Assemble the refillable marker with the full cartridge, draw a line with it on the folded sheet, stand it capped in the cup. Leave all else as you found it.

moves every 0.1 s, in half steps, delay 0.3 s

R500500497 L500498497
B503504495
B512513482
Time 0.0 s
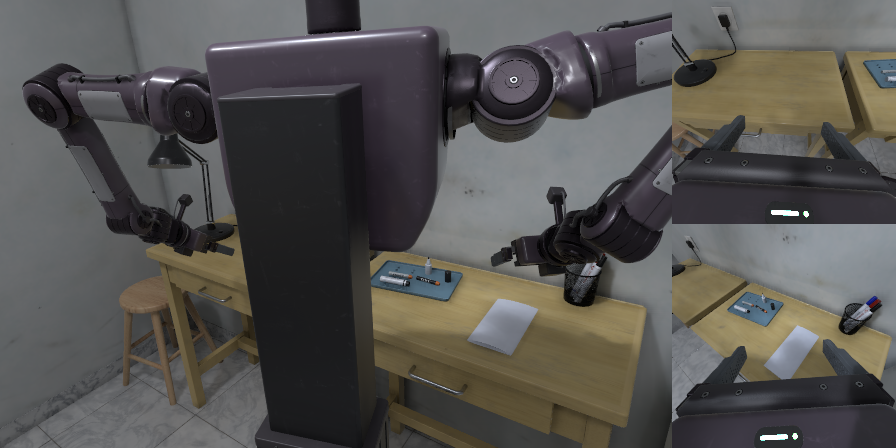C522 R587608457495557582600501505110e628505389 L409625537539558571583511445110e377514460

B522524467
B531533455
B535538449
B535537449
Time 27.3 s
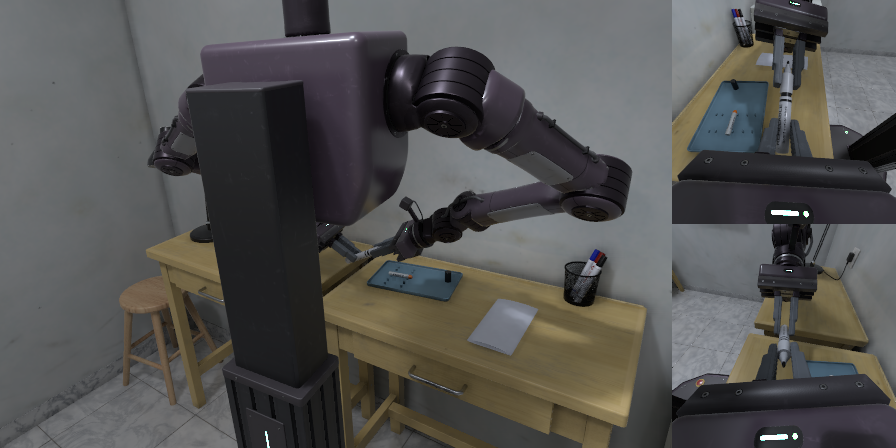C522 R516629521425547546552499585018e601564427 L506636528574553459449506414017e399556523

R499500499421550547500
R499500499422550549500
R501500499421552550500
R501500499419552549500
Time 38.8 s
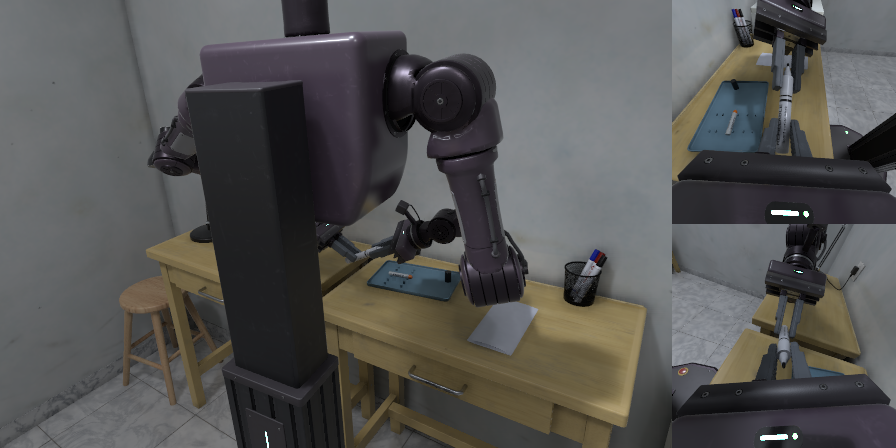C522 R515630522425547546536470588028e557594417 L505636528574553459449506414017e399556523

R500498497534478480500
R500498497568458459500
R501498499581452451500
R500500497581450451500
R500498497579450450500
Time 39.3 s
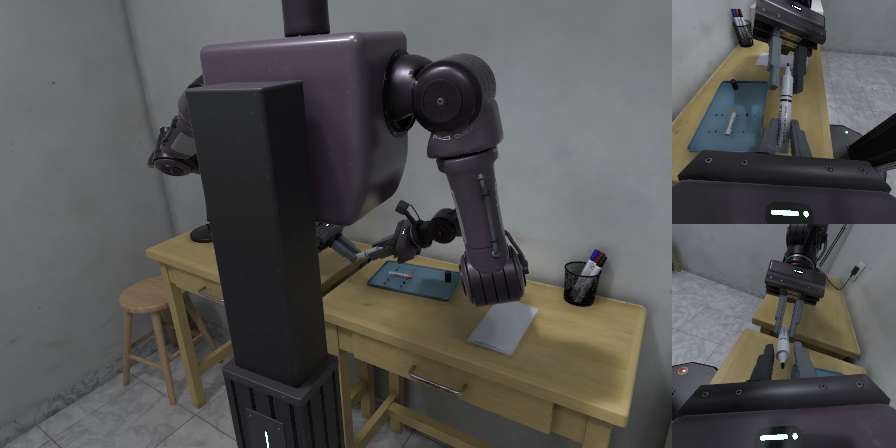C522 R515630522425547546522452585028e561593416 L506636528574553459449506414017e399556523

R500498497579450450500
R501498496581450451500
R503498497581450451500
R501498499581450451500
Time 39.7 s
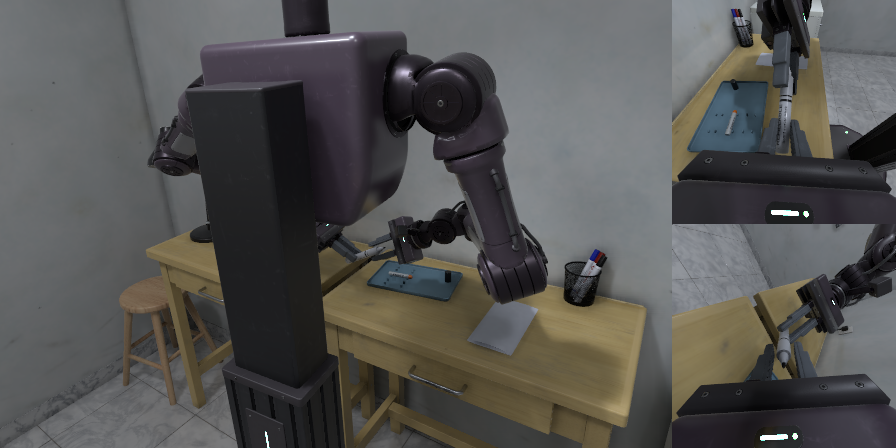C522 R515630522425547546470413540028e568590416 L506636528574553459449506414017e399556523

R501498499581450451500
R500500497579450450500
R500500497580450448500
R500498497582450450500
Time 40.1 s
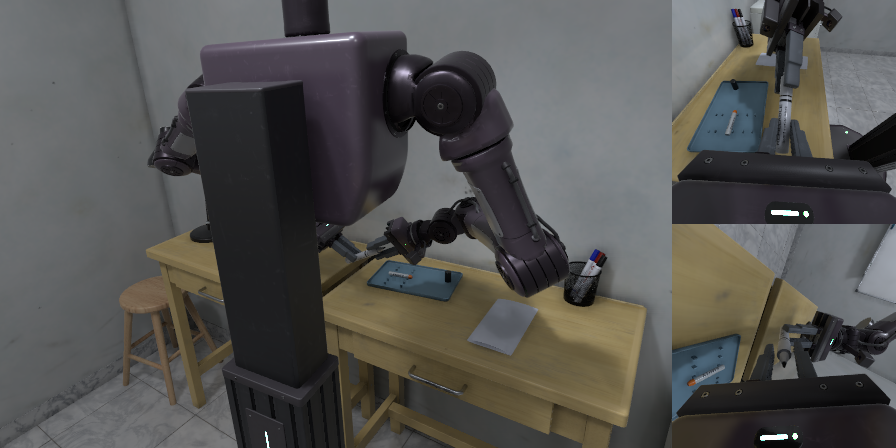C522 R515630522425547546437428470028e576587416 L506636528574553459449506414017e399556523

R500498497581450451500
R501498496581450451500
R501498499581450451500
R501498499579450450500
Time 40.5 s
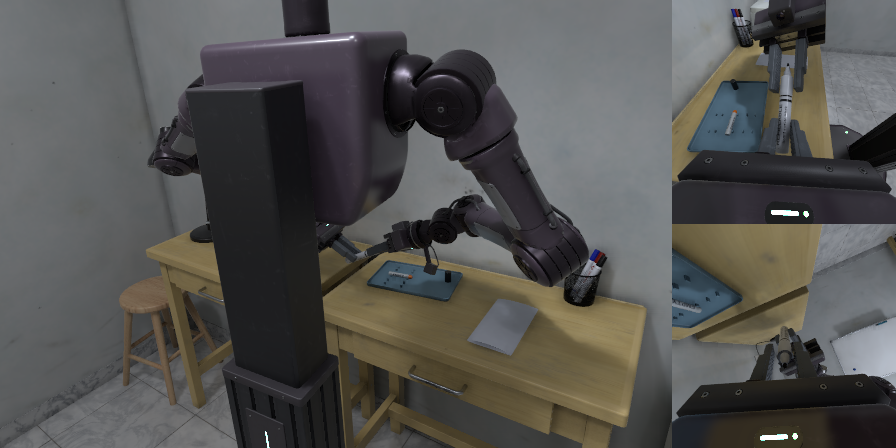C522 R515630522425547546443489419028e582583417 L506636528574553459449506414017e399556523

R500500497579452450500
R500498497581450451500
R501498496581450451500
R500498497581450451500
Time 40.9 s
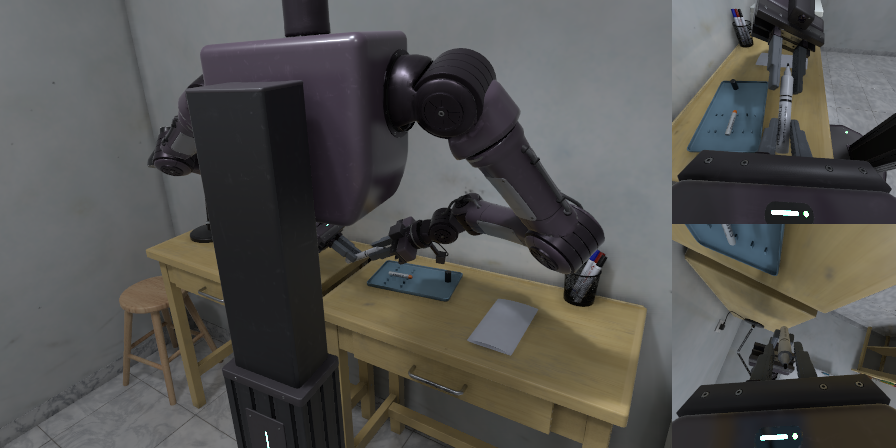C522 R515630522425547546484555418028e588578419 L506636528574553459449506414017e399556523

R500500497579450450500
R501498499579450450500
R500498497581450451500
R500498497581450451500
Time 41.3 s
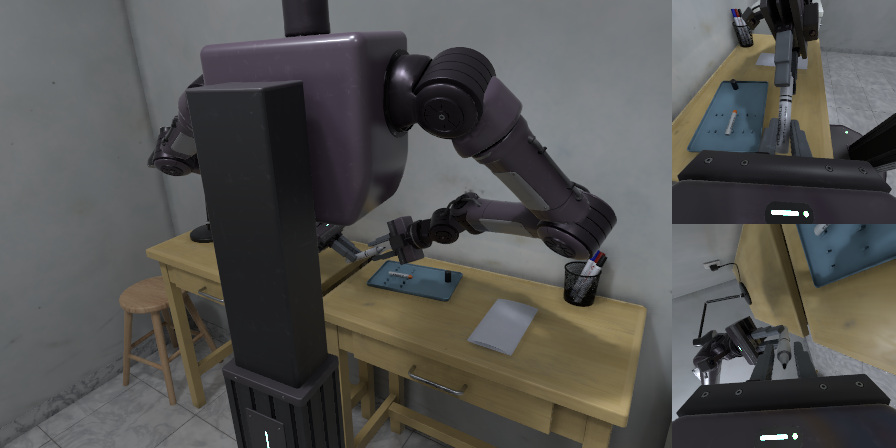C522 R515630522425547546536588469028e593574422 L506636527574553459449506414017e399556523

R500498497581450451500
R500498497581450451500
R501500499581450451500
R501500499579450450500
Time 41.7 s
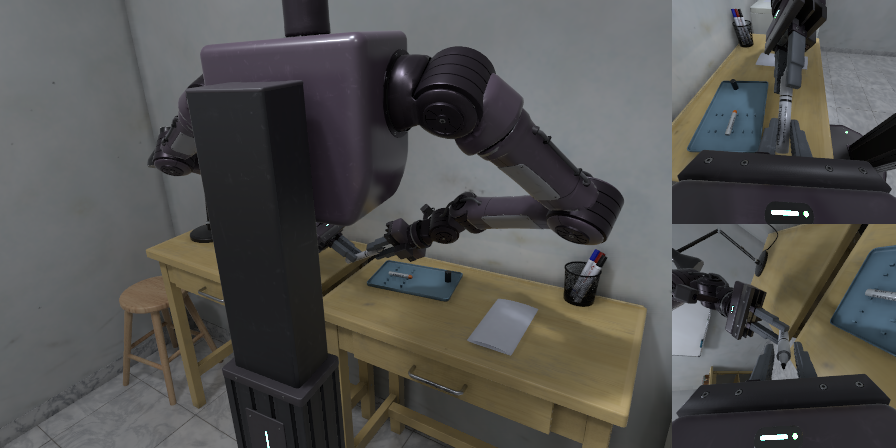C522 R515629522425547546565565539028e597569425 L506636528574553459449506414017e399556523

R500500497579452450500
R500498497581450451500
R500498497575454454500
R500498497546472472500
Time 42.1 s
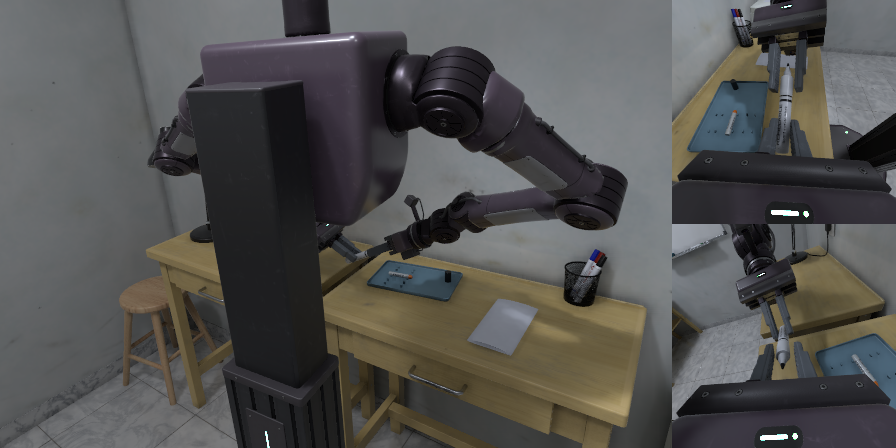C522 R515630522425547546554502584028e600565428 L506636528574553459449506414017e399556523

hold
R500498497501498499500
R501498499500500500472
hold
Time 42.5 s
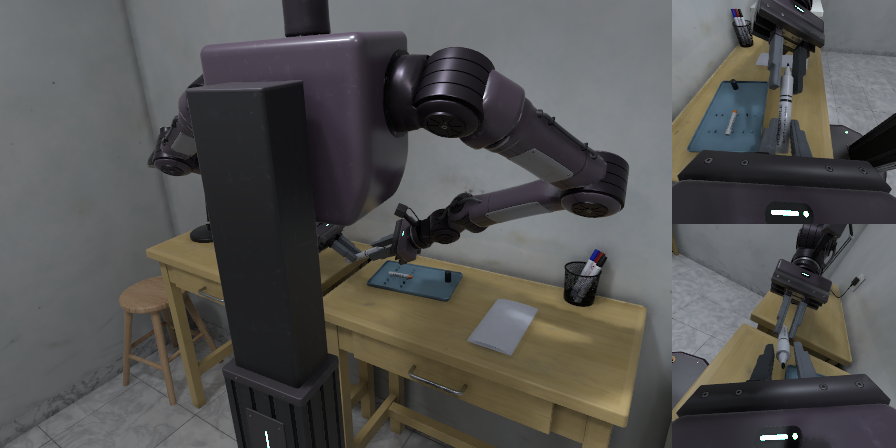C522 R515630522425547547524454585028e602562430 L506636528574553459449506414017e399556523

hold
hold
hold
hold
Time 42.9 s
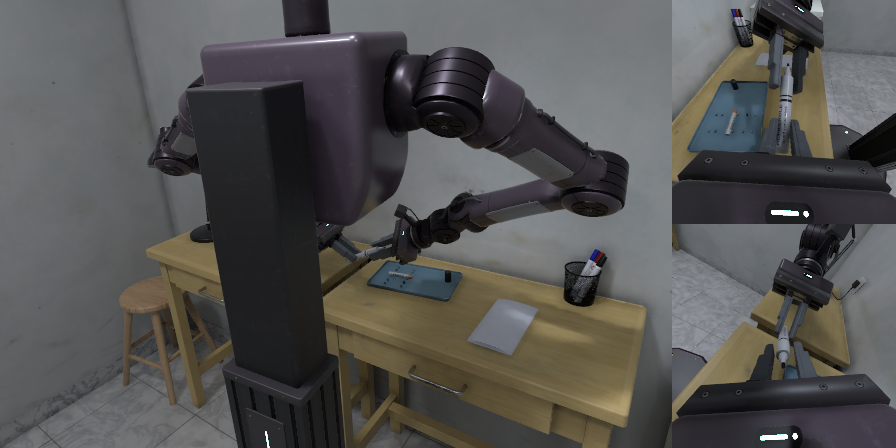C522 R515629522425547547524453585026e602562430 L506636527574553459449506414017e399556523

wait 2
R499498499466520520500
R499498499433542542500
R499500499422550549500
R500500497421550550500
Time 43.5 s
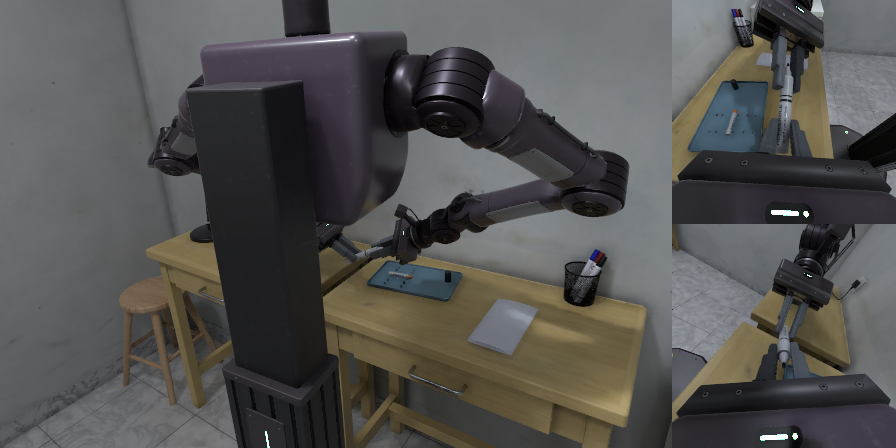C522 R515630522425547547527457586018e601563430 L506636528574553459449506414017e399556523

R501498499421550550500
R500500500419550549500
R500500500419550549500
R500500497421550550500
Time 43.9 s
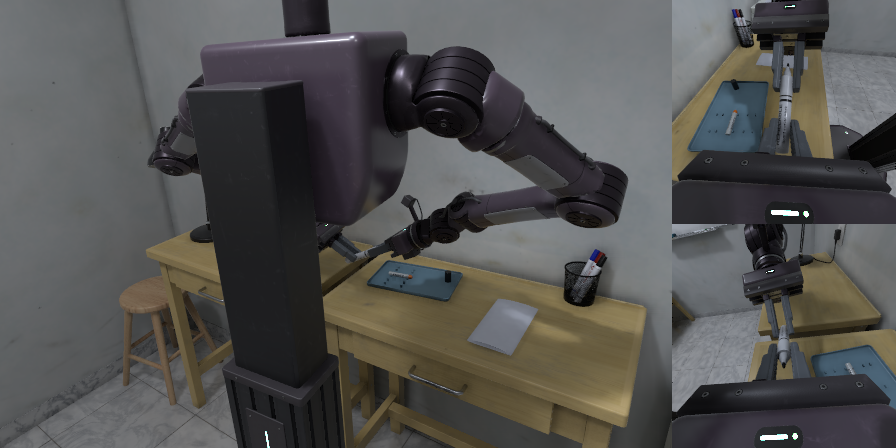C522 R515630522425547546562525575018e598567426 L506636528574553459449506414017e399556523

R500500497421550550500
R500498500421550547500
R500498500421550547500
R500500500419550549500
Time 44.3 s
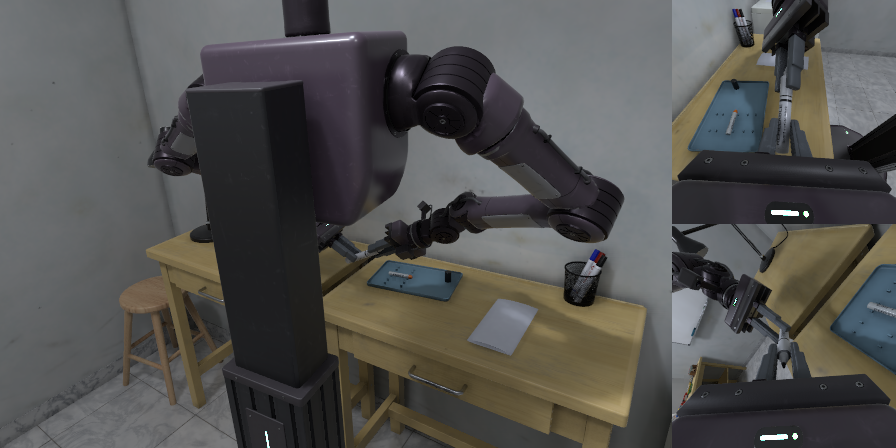C522 R515630522425546546559579517018e595572423 L506636528574553460449506414017e399556523

R501500499419550549500
R501500499419550549500
R500500497419550549500
R500500497419550549500
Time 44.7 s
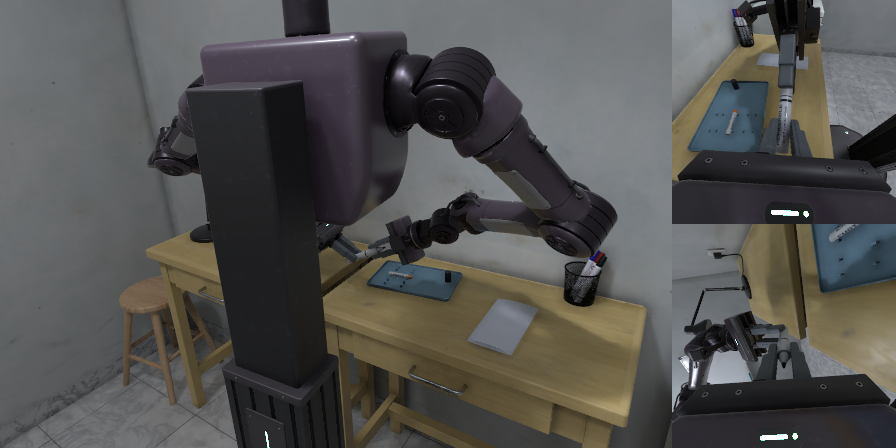C522 R515630522425547546520583448018e590577420 L506636528575553460449506414017e399556523

R500500500419550549500e480518496
R500500500419550549500
R501500499419550549500
R500500497419550549500
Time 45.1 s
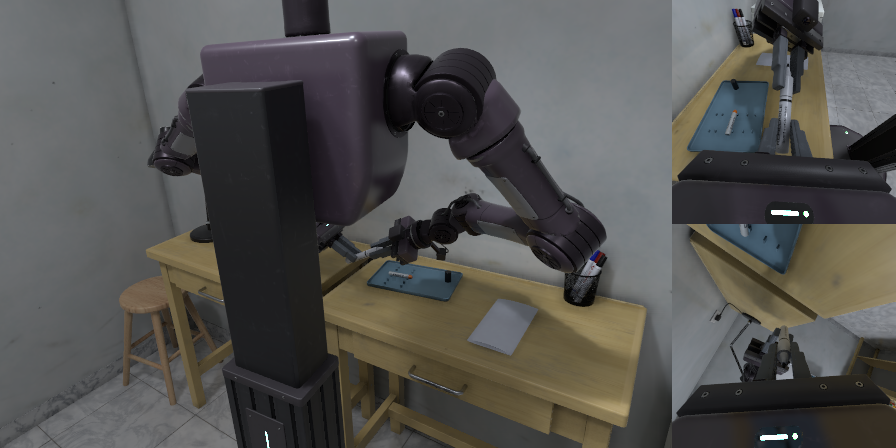C522 R515630522425547547468536412018e585581418 L506636528574553460449506414017e399556523

R500500497419550549500
R499500499421550547500
R499500499421548547500
R500500497421548550500
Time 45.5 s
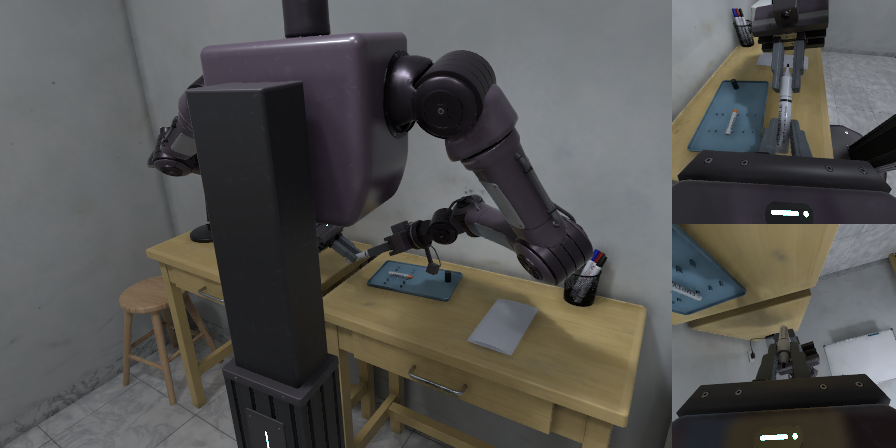C522 R515630522425547547436466431018e579585416 L506636528574553460449506414017e398556523

R501500499421550550500
R500500497419550549500
R500498497419550549500
R499500499421550550500
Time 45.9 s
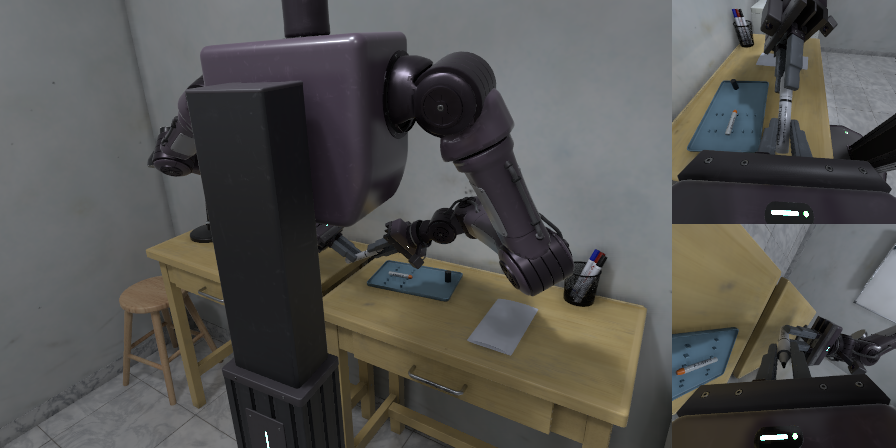C522 R515630522425547547444418493018e572589416 L506636527574553459449506414017e399556523

R499500499421550550500
R501498499421550550500
R501498499421550550500
R500498500426546547500
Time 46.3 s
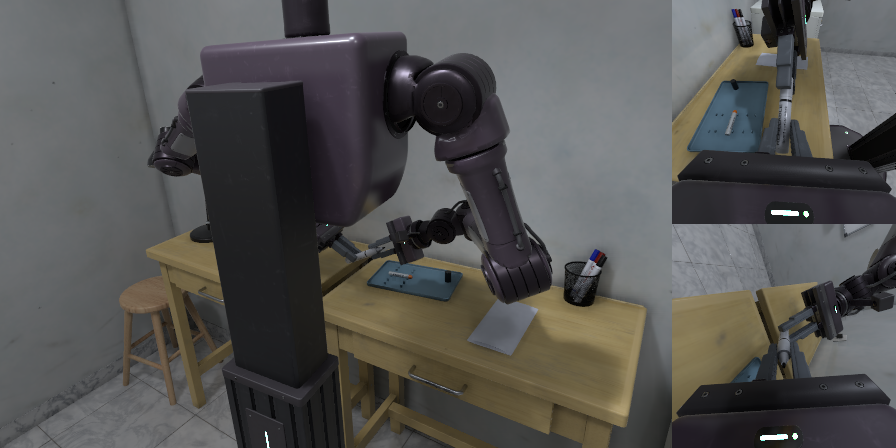C522 R515630522425547547487420559018e564592416 L505636528574553459449506414017e399556523

R499498499452530530500
hold
hold
R501498499499502501500
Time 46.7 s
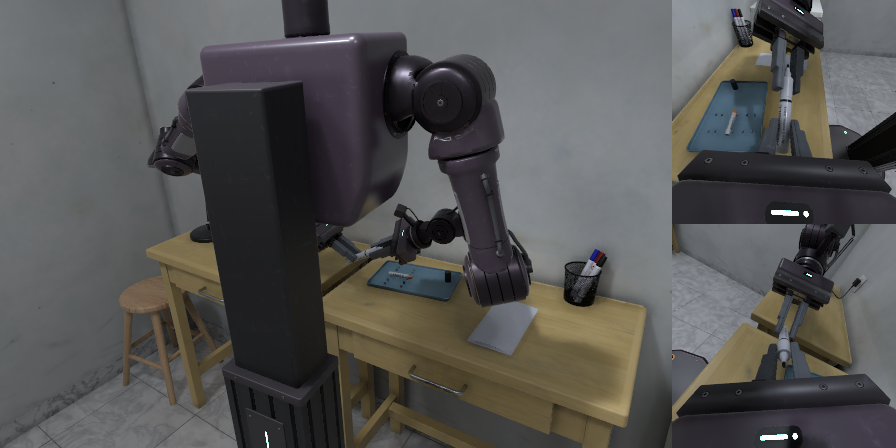C522 R515630522425547546533466588018e558594417 L505636528574553459449505414017e399556523

hold
hold
R500498500499500501514
hold
hold
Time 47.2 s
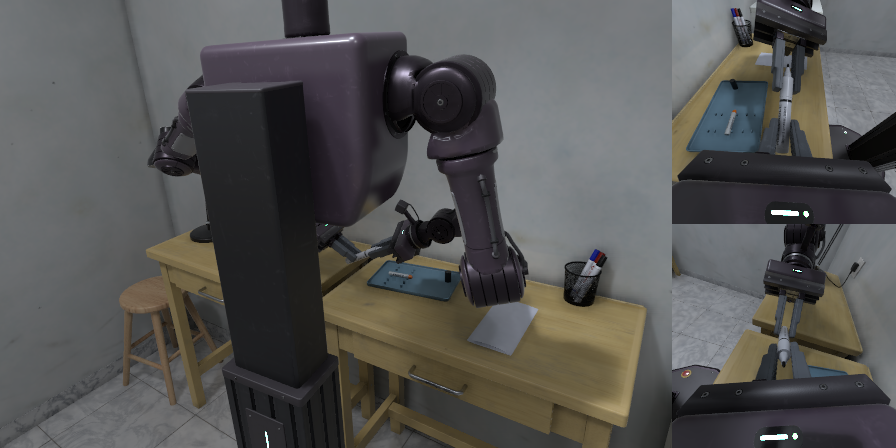C522 R515630522425547546536470588018e558594416 L506636528574553459449505414017e399556523

R500500497
hold
hold
R501496496
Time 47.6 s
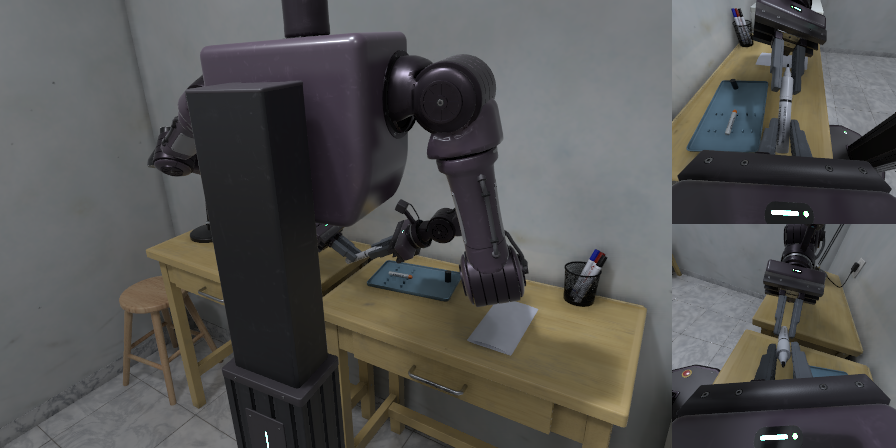C522 R515630522425547546536470589032e558594417 L506636527574553459449506414017e399556523

R511492491
R523486483
R542478471501500499500
R557476460501502496468 L503498497495496503500
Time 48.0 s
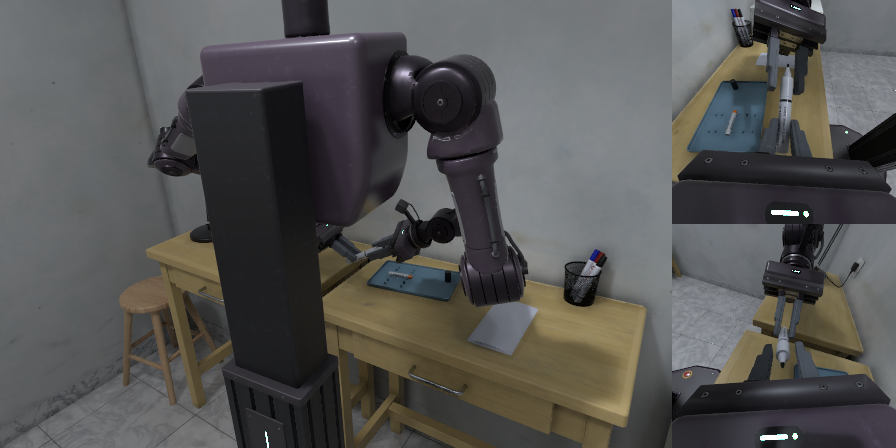C522 R516629522425547546536471589032e558594416 L505636528574553459449506414017e399556523

R564496449502504486500 L503498497466476518500
R566522444503504476500 L500498497436454536500
R569540441502506470500 L498498496422444543500
R570550439504508466500 L500498497421442545500
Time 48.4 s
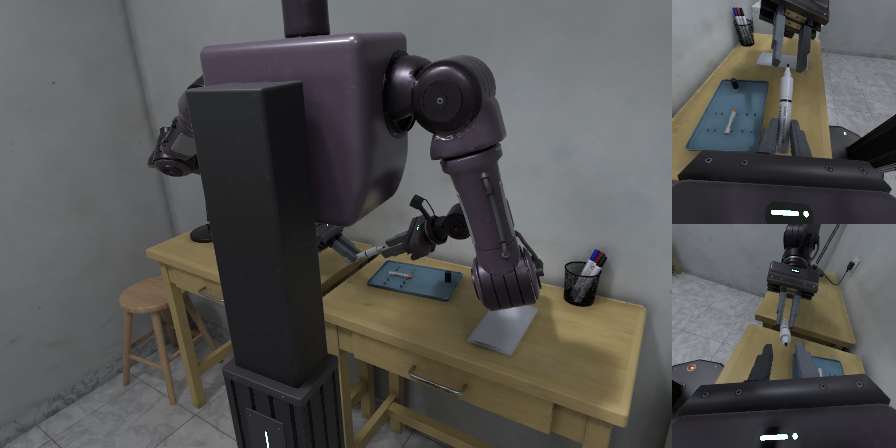C522 R527626514428551548536468588032e563592408 L506636528574553459456493411017e399557522

R573550436503508463500 L500500497421442544500
R574546435502508462500 L501500499419442543500
R574542435502508462500 L499498499419442543500
R575540433503508463500 L499498499419442546500
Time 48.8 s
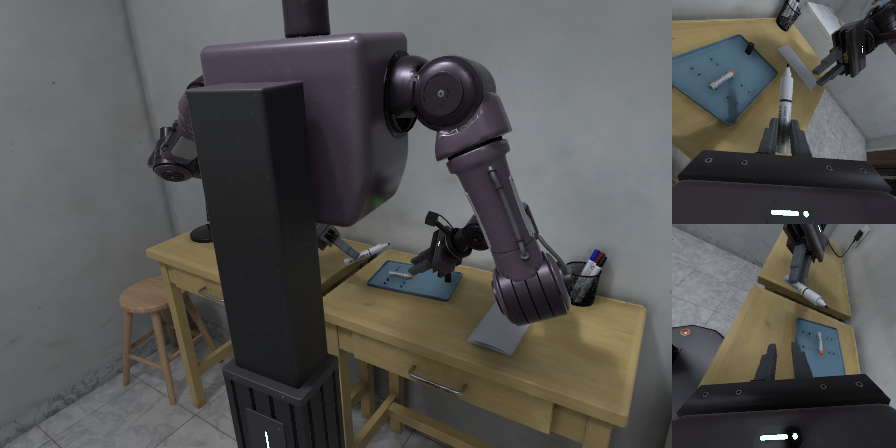C522 R542636500446566552531458585006e565587392 L506636527574553459506434425017e399560520

R577536432503508463500 L500500497419442546500
R578532430503508463500 L503500497423444541500
R578528430503508463500 L516496488449462527500
R577524432503510463500 L533492475475482513500e515526486
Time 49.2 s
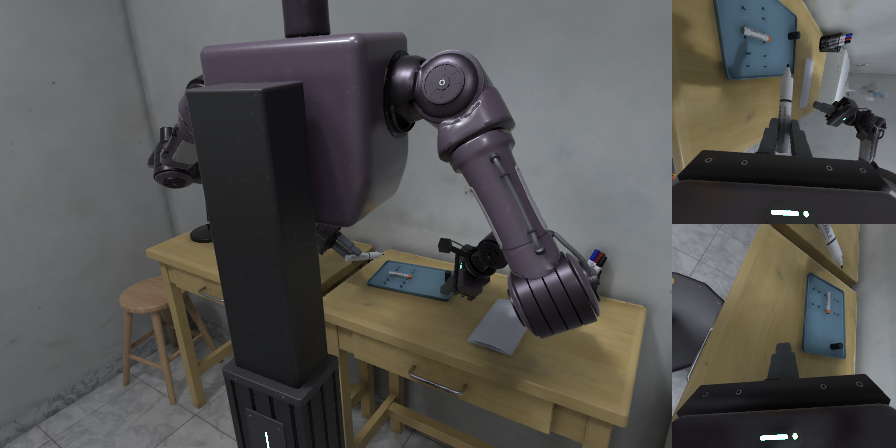C522 R559645486469577556522448583000e564579375 L506636527574553459554416488017e399564517

R571528438502510462500 L558488458481486507500
R562530448503508463500 L579488444476482509500
R540530466503506473500 L587486438474478509500
R517526483501498477500 L590486435472478510500
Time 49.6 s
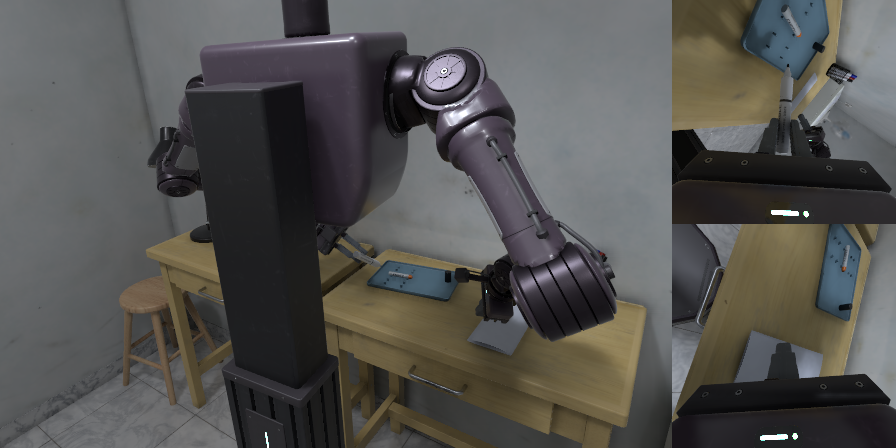C522 R576651471496581559512442580000e558569362 L513634522575552459564427524017e402569514

R504514496496466462500 L590490435472478510500
R500504500491432444500 L591490436472478510500
R500500500490416435500e571472501 L590492435472478510500
R499500499490414435500 L590494438474478512500
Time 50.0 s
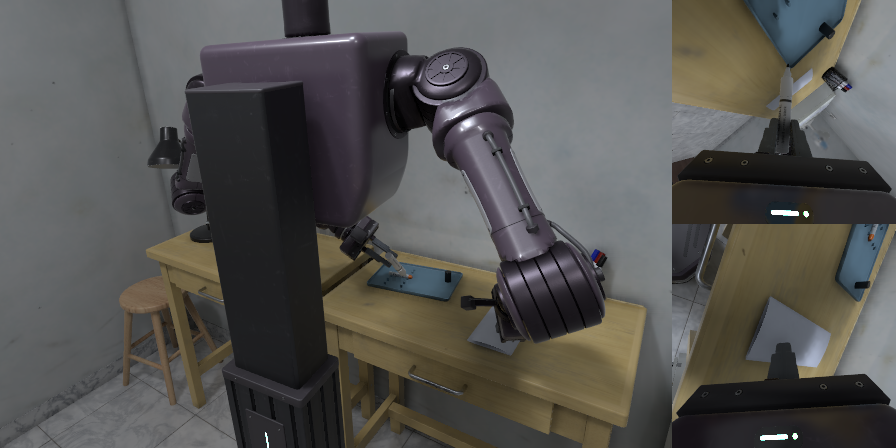C522 R582656467510579560490441580000e555567360 L533632508578550461563439548017e412580509

R499498499490414435500 L588496437474478512500
R497498500489420440500 L588496437474480509500
R497498500493450462500 L587498438474480509500
L586500440472478510500
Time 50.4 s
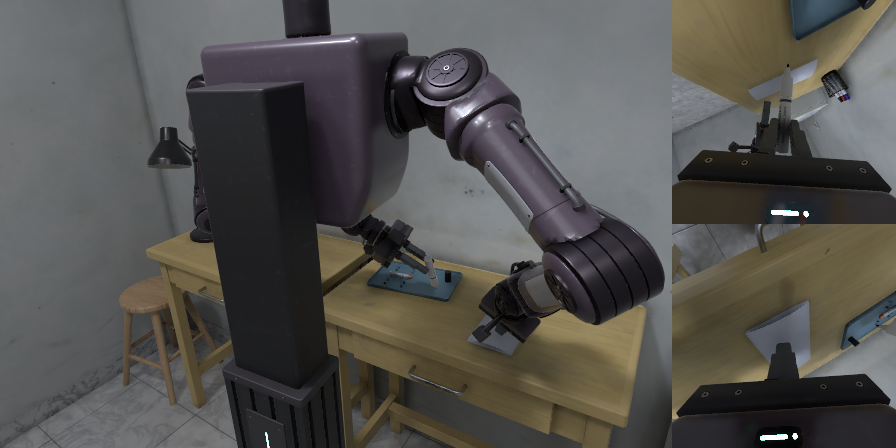C522 R582657467510579560421469553000e570561360 L554631495580549464558457570017e426589501

R496498499500498497500 L580506440472478510500
L570512448475480510500
L546516466481484507500
L520518483488490505500
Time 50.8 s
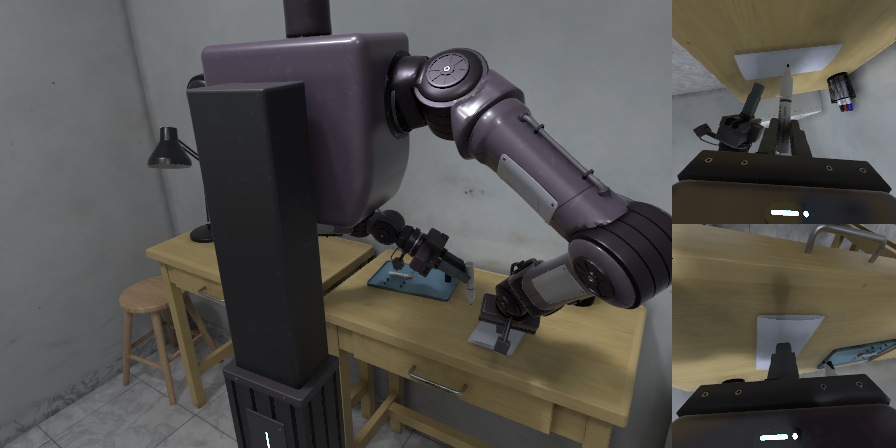C522 R582657467510579560407485535000e574559361 L573632481582547467548478585017e442594491

L502512494495494503500
R497498500 L499502499
hold
hold
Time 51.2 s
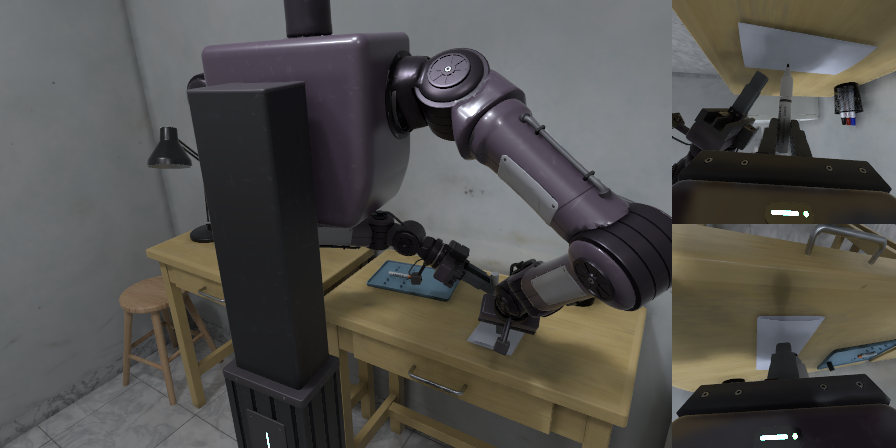C522 R582657467510579560407485535000e574559361 L580635476582548469540489591017e448595486

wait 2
L496498502
R497498500
L496498502
hold
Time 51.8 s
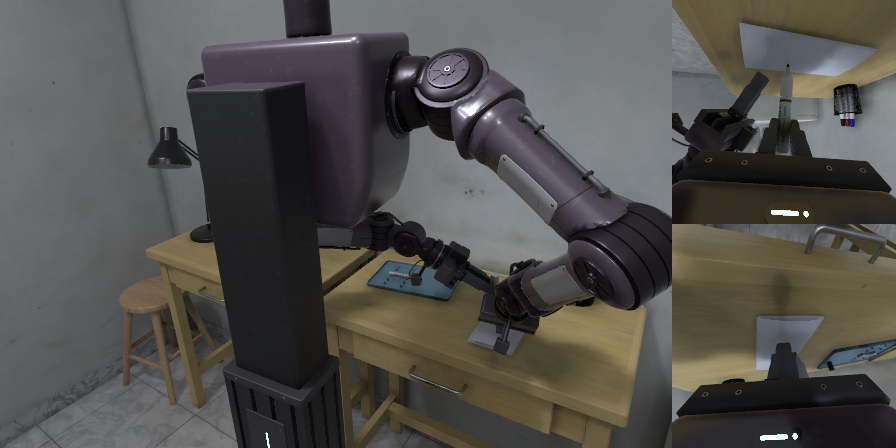C522 R582657467510579560407485535000e574559361 L580635476582548469540489591017e448595486

hold
R497498500 L497498500499500499500
R496504499 L497500500
R494510500 L496506499
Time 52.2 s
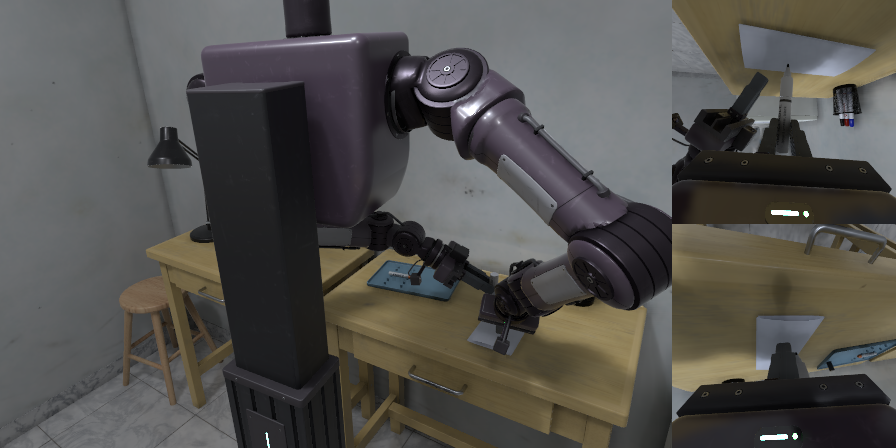C522 R582657467510579560407485535000e574559361 L580635476582548469540489591017e448595486

R493520499 L496512499
R493528499 L496516499
R493526499 L497518500501500499500
R496516499 L497518500
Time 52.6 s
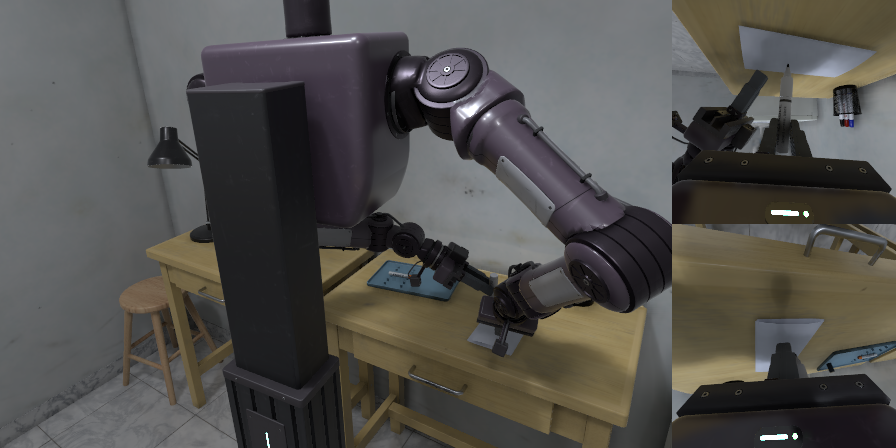C522 R581659467510579560407485535000e573561362 L580637476582547469540490591017e448595486

R499508499 L499514501
L505510507
L512504516
L520500526
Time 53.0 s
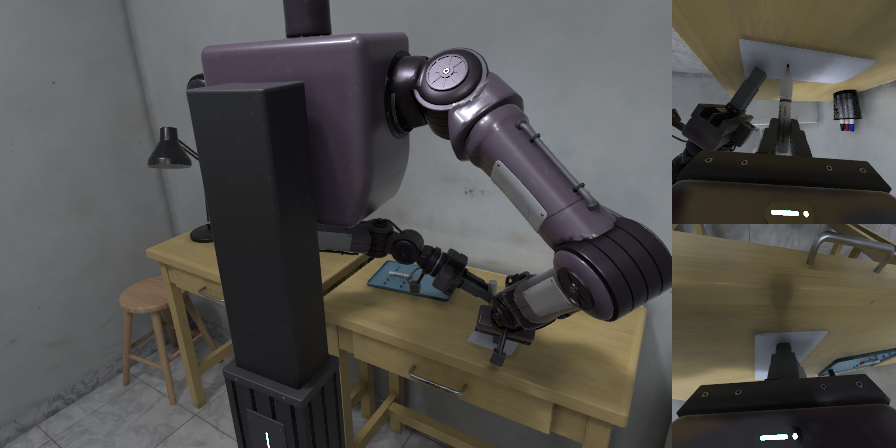C522 R581663467510579560407485535000e571564363 L580641477583547469540489591017e448595486

L525500533
L526500537
L526500537
L526500537
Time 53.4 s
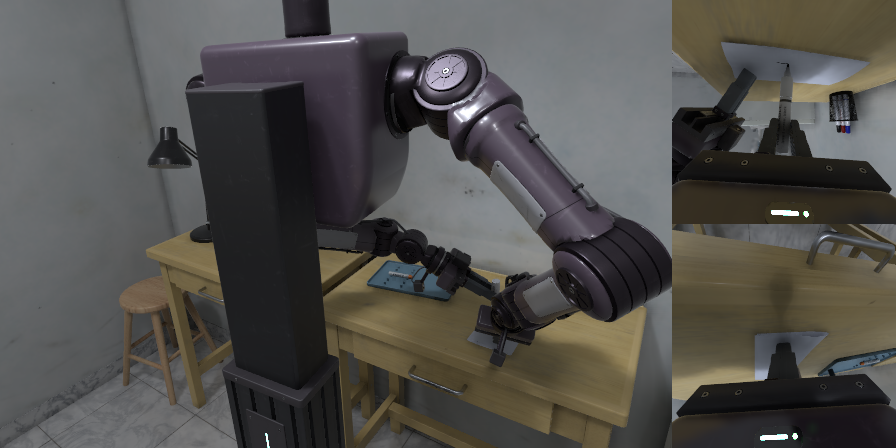C522 R581663467510579561407485535000e571564363 L584641482583547469540489591017e454594489

L526500537
L526498537
L525492533
L520478526
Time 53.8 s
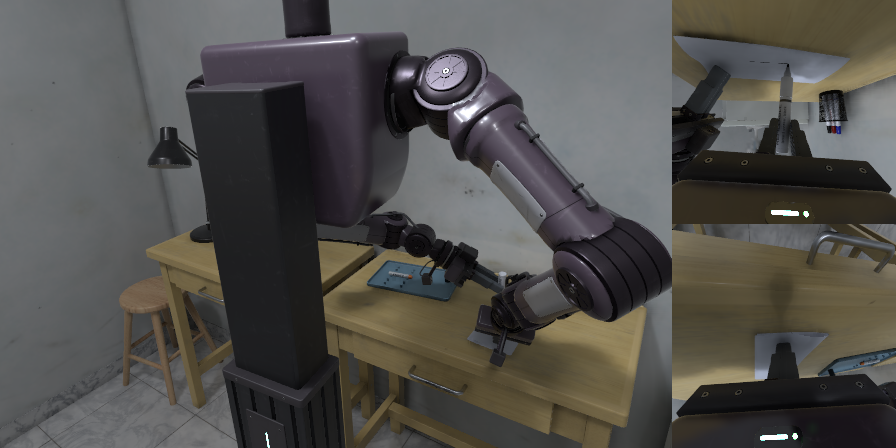C522 R581663467510579560407485535000e571564363 L591642490583547469540489591017e462591494

L512470516
L506470508
L502478504
hold
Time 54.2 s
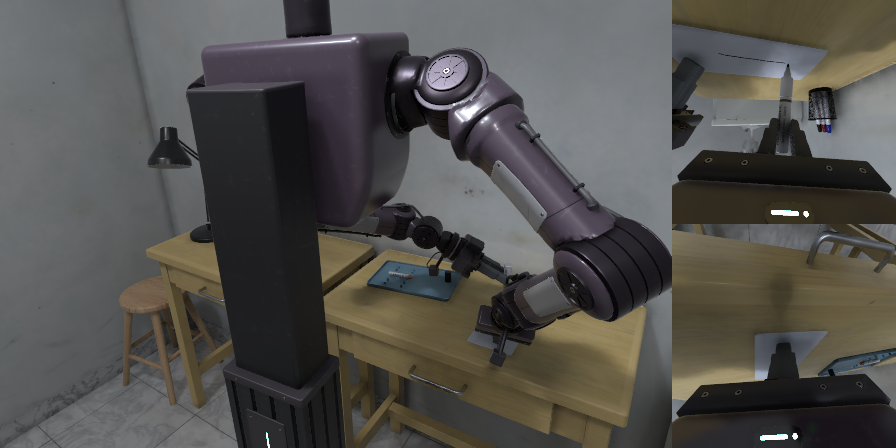C522 R581663467510579560407485535000e571564363 L595638496583547469540489591017e467589497

hold
hold
R499494499 L483490504504504498500
R497486500 L467482511511508496500
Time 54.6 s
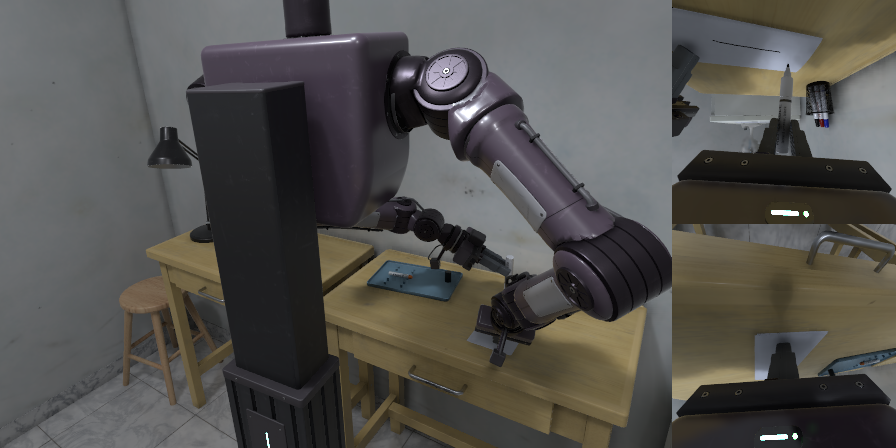C522 R581663467510579560407485535000e571564363 L596636497583547469540489591017e467588498

R496472504 L444472518520512496500
R495464512500498500536 L422464522525516496500
R491468537500490497500 L411466525529518494500
R486478567498484496500 L408472528531520492500e424496526
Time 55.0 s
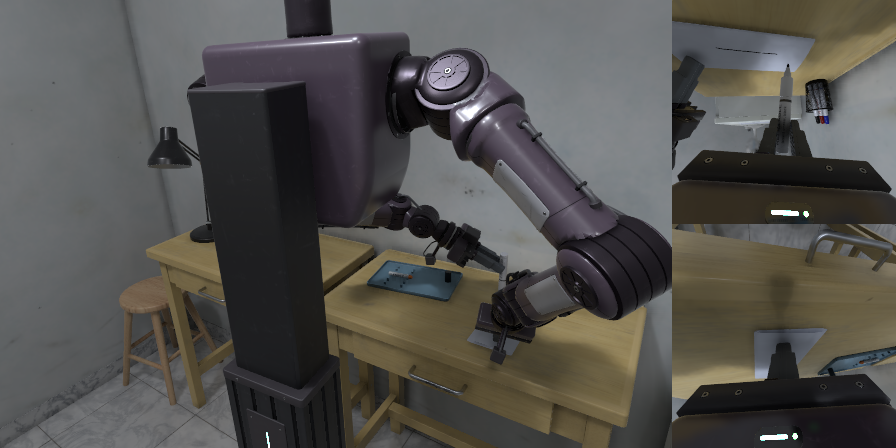C522 R581660467510579560408485535000e572562362 L589632499582548469545481587017e460589500

R486484592497480495500 L407484530529520494500
R484488603498478493500 L407496530531520495500
R482488605500476494500 L407508530531520495500
R481486603500474494500 L405518528529520494500
